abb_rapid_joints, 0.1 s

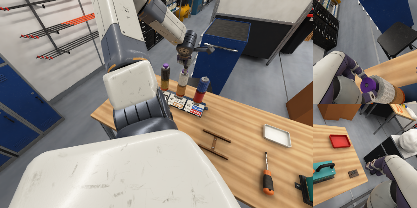R joints 99 32 -66 92 -113 98 -127, 610 -134 455, 0 0 -100, 100 0 0, 96, tips 15 -12 123, 21 106 124, 4 106 125, -13 107 122, -28 104 102. L joints 16 126 -51 114 -115 41 -86, 342 640 235, 0 0 -100, -44 -90 0, 12, tips 20 -28 124, 15 -65 125, 7 -45 62, -10 -43 56, -22 -42 51. Torso joints 821. Base. Head 79 49. Camera 65 76 649, 13 64 -76, 98 -20 0
T_ROB_R: MoveAbsJ [99.1,32.3,-66.3,91.6,-113.3,97.9,-127.3], vmax, fine, tool0;
T_ROB_R: g_MoveTo 96.0;
T_ROB_R: Set_thumb [14.9,-12.0,123.1];
T_ROB_R: Set_index [21.1,105.6,124.2];
T_ROB_R: Set_middle [3.9,106.3,125.3];
T_ROB_R: Set_ring [-12.5,106.7,121.6];
T_ROB_R: Set_little [-28.1,104.4,102.2];
T_ROB_L: MoveAbsJ [15.7,125.9,-50.8,114.4,-114.8,41.3,-85.7], vmax, fine, tool0;
T_ROB_L: g_MoveTo 12.3;
T_ROB_L: Set_thumb [19.7,-27.8,124.1];
T_ROB_L: Set_index [14.9,-65.5,125.1];
T_ROB_L: Set_middle [6.7,-44.7,62.4];
T_ROB_L: Set_ring [-10.0,-43.3,55.6];
T_ROB_L: Set_little [-21.8,-41.7,50.9];
Set_torso [821.2];
Set_base [0.0,0.0,0.0];
Set_head [78.7,49.4];

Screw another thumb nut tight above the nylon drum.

T_ROB_L: MoveAbsJ [16.3,126.5,-52.3,114.3,-114.9,37.7,-89.3], vmax, fine, tool0;
T_ROB_L: g_MoveTo 0.0;
T_ROB_L: Set_thumb [17.8,-67.7,105.2];
T_ROB_L: Set_index [22.8,-26.6,104.1];
T_ROB_L: Set_middle [6.7,-44.6,63.0];
T_ROB_L: Set_ring [-10.2,-43.6,55.3];
T_ROB_L: Set_little [-21.3,-41.4,51.3];
Set_head [78.6,49.4];
